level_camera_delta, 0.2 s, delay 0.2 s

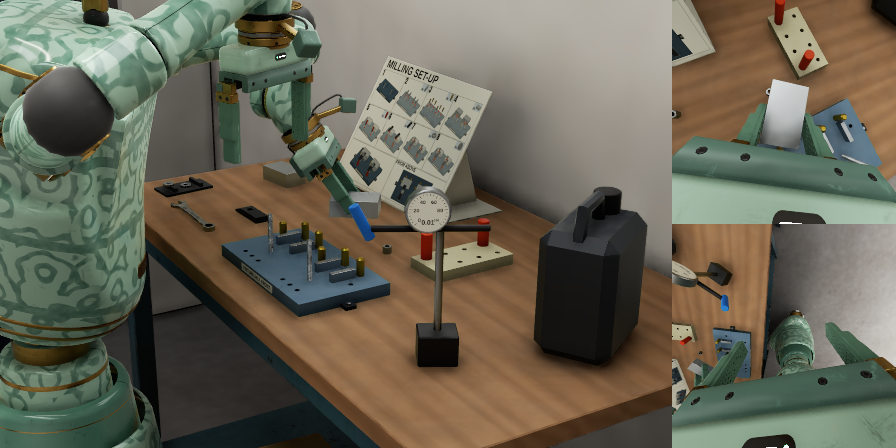R -85 383 1298, -1 100 0, -63 0 -77, 110. L 22 612 1733, 56 82 -8, -14 0 -99, 48. Base. Camera 716, 0 35 94, 100 1 0

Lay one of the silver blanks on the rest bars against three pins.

R500500500 L487483460500535499490 B500500500
